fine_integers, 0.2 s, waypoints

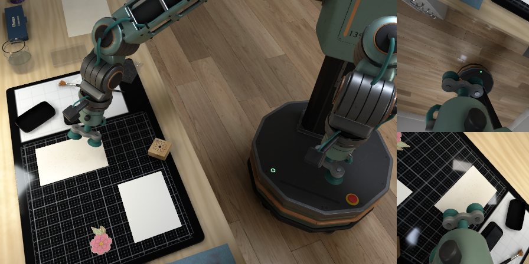R 626 -567 61, 38 -22 -90, 18 -94 31, 40. L 563 -49 187, 0 -2 -100, -62 -79 1, 40. Camera 992 -118 784, -55 -24 -80, -40 91 0
62559,-56709,6117,28000,3429,5274,4000,56257,-4865,18687,29563,-10199,111,4000

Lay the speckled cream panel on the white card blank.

63199,-58639,5984,27826,3318,5299,4000,56262,-4817,18681,29560,-10196,109,4000
